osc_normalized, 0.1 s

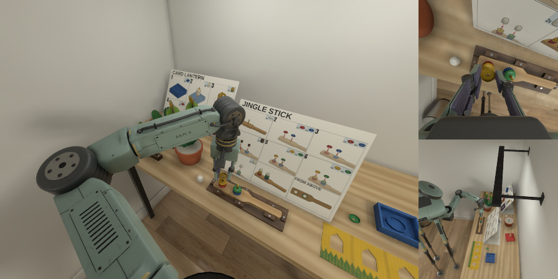R 627 -48 84, 1 0 -100, -26 -97 0, 29. Base. Camera 242 0 545, 78 0 -62, 0 -100 0

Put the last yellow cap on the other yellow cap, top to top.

[0.000, -0.001, -0.014, 0.000, 0.000, 0.000, 0.67, 0.000, 0.000, 0.000]
